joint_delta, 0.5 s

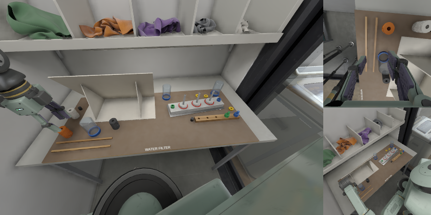R joints -86 106 71 101 66 104 -98, 616 232 961, -2 -6 -100, 97 -25 0, 52. Torso joints 578. Base. Head -24 47. Camera 229 -32 1307, 62 -28 -73, -41 -91 0

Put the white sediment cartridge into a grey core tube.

R667481607171516512694500 T501 B500500500
